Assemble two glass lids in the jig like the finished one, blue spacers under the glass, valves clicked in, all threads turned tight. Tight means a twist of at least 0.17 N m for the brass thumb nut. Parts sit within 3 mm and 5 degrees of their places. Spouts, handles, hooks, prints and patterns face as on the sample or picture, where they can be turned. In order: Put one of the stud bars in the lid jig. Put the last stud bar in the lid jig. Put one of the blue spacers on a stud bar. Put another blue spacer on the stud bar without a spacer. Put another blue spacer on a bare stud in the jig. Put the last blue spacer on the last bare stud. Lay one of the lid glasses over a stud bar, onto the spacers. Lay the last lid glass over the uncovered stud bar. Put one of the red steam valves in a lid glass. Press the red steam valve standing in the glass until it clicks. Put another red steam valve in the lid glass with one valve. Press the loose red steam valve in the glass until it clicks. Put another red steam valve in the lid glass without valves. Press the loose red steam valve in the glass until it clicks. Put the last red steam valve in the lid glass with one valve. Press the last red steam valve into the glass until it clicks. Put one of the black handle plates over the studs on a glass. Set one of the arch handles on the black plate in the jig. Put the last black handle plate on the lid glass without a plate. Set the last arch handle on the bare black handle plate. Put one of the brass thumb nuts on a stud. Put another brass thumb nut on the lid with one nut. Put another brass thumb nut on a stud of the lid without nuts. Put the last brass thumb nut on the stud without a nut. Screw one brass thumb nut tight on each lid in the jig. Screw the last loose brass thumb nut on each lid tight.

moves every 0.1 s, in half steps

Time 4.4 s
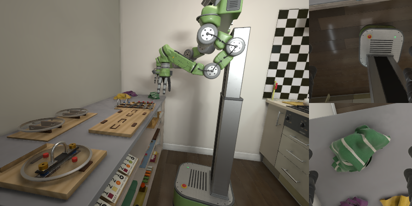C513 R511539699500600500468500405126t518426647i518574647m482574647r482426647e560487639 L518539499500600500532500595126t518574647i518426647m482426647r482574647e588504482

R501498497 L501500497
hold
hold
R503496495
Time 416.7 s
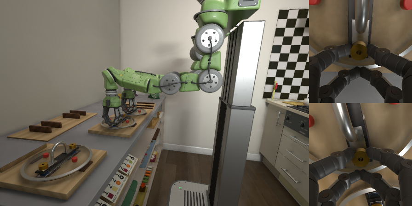C513 R456576500500600501591500458012t518486645i518514645m482504646r482495646e533517509 L446577440500600500598500481015t519513645i518482646m482495646r482504646e522520425

hold
hold
L498494501500528500500
L494494502500552500500
L496496501501540502500
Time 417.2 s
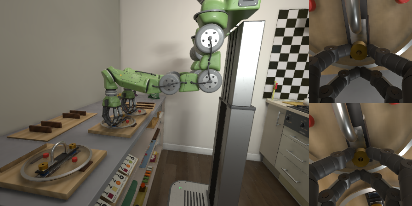C513 R456576500500600501591500458012t518486645i518514645m482504646r482495646e533517509 L445576440500600499593500464015t519513645i518482646m482495646r482504646e521520426

L500496500501516502500
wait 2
Lt499477488i501535481m500534476r500466476
Lt500492497i500513496m500513494r500487494
Lt500501500i500500501m500500501r500501500
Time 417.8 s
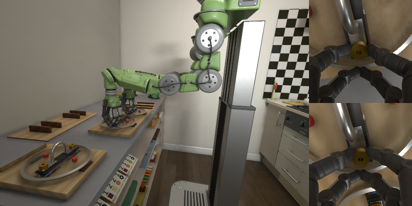C513 R456576500500600501591500458012t518486645i518514645m482504646r482495646e533517509 L445576440499600499591500458016t519514645i518481646m482495646r482505646e521521426

Lt500501500i500499500m500499500
Lt500501499i500499499m500499499r500501499
Lt500502499i500499499m500498499r500501499
Lt500506500i500495500m500493500r500506500
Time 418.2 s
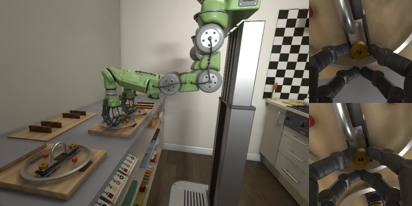C513 R456576500500600501591500458012t518486645i518514645m482504646r482495646e533517509 L445576440499600499591500458022t519516645i518479646m482493646r482507646e521521426

Lt499508501i500493500m500487500r500513500
Lt499506501i500494500m500487500r500513500
Lt499501501i500498500m500491500r500510500
L504500499500496500500i500502500
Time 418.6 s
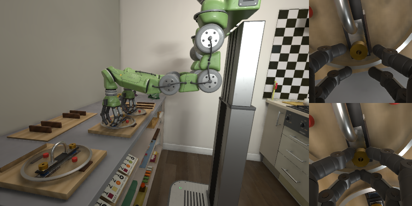C513 R456576500500600501591500458012t518486645i518514645m482504646r482495646e533517509 L445576440499600499591500458034t518523646i518473646m482479646r482521646e521521426

L508498497500472500500i500504500
L509498497500444500500i500505500
L511500494502430499500m500499500
L511500494500434500500t500498500i500501500m500502500r500498500
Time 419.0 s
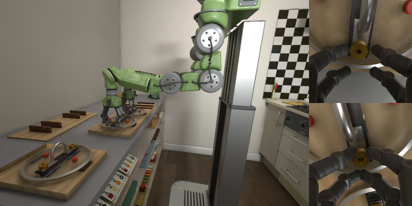C513 R456576500500600501591500458012t518486645i518514645m482504646r482495646e533517509 L446576440500600500599500490029t518522646i518477646m482479646r482522646e522519425

L508498497500458500500t500495500i500504500m500504500r500496500
hold
Lt500495500i500504500m500504500r500496500
Lt500496500i500499500m500504500r500496500
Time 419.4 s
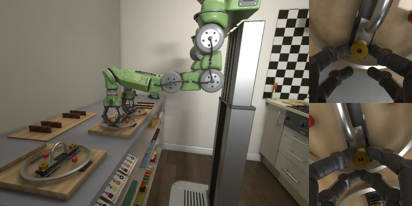C513 R456576500500600501591500458012t518486645i518514645m482504646r482495646e533517509 L447576439500600500600500508022t518517647i518479647m482483646r482518646e523518425

Lt501500500m500504500r500496500
Lt500501500m500504500r500496500
Lm500504501r500496501
Lm500504500r500496500
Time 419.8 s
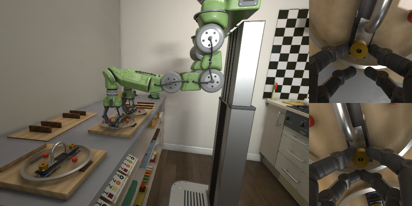C513 R456576500500600501591500458012t518486645i518514645m482504646r482495646e533517509 L447576439500600500600500508024t518518647i518478647m482487647r482513647e523518425

Lm500505500r500495500
Lm500506500r500495500
Lm500505500r500495500
Lm500505500r500495500
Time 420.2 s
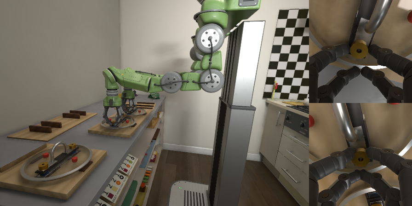C513 R456576500500600501591500458012t518486645i518514645m482504646r482495646e533517509 L447576440500600500600500508024t518518647i518478647m482493647r482508647e523518425

Lt500493498i500509497m500508496r500492496
Lt500480492i500528489m500526485r500475485
Lt500497499i500503499m500505498r500495498
Lt500486494i500521492m500522489r500479489
Lt500474486i500537480m500536474r500464475
L501498497500502500500t500468480i500545471m500543464r500457465
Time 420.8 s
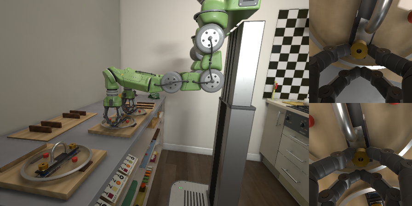C513 R456576500500600501591500458012t518486645i518514645m482504646r482495646e533517509 L447576440500600500600500508018t518514646i518481646m482496646r482505646e523518425

L499498498500516500500i500544472
L497498499500530500500t500469481
L497498497500536500500t500472484i500541475m500540468r500460469
Rt500520488i500469479m500457464r500544464 L496498495500536500500t500482490i500529482m500542467r500458468
